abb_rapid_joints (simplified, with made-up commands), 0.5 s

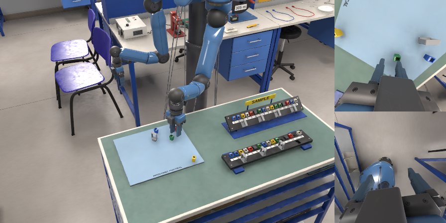R joints 44 -13 124 0 -110 -19, 271 -400 -7, 0 0 -100, -42 -91 0, 94. L joints 5 24 91 -1 -112 -15, 579 258 67, 6 2 -100, -17 -99 -3, 32. Torso joints 697. Base. Camera 1577 903 1148, -64 -45 -62, -55 83 -3
T_ROB_R: MoveAbsJ [43.8,-13.0,123.6,-0.2,-110.5,-18.8], v10, fine, tool0;
T_ROB_R: g_MoveTo 94.0;
T_ROB_L: MoveAbsJ [4.6,24.4,91.2,-0.9,-111.9,-14.6], v10, fine, tool0;
T_ROB_L: g_MoveTo 31.8;
Set_torso [697.1];
Set_base [0.0,0.0,0.0];

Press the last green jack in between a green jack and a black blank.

T_ROB_R: MoveAbsJ [43.9,-13.0,123.5,-0.1,-110.5,-18.8], v10, fine, tool0;
T_ROB_L: MoveAbsJ [2.4,27.1,87.0,-0.5,-113.0,-10.7], v50, fine, tool0;
Set_base [-0.1,0.1,0.0];
